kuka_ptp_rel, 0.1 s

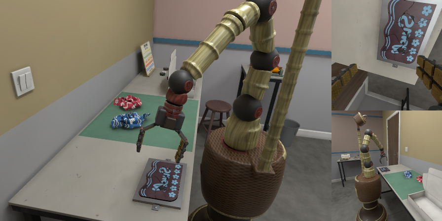R joints -40 -12 30 112 0 33 -57, 406 311 150, 22 18 -96, -97 -9 -24, 132. Torso joints 122. Base. Camera 346 977 653, 5 -90 -43, -100 -8 5

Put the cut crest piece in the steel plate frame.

END
